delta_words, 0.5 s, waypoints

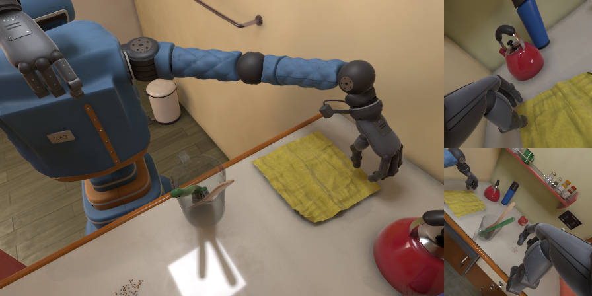R -294 287 407, 0 100 0, 68 0 -74, 28, tips 17 16 108, 27 77 109, 6 44 75, -13 40 66. L 316 542 411, 0 100 -2, -61 1 79, 28, tips 17 -25 124, 26 -69 124, 6 -69 125, -15 -70 121. Camera 602, -4 74 67, 100 5 0

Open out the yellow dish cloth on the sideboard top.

R right 0 open 1t500500500i500500500m500500500r500501499 L right 6 down 2 away 2 cw 7t500500500i500500500m500500500r500500500
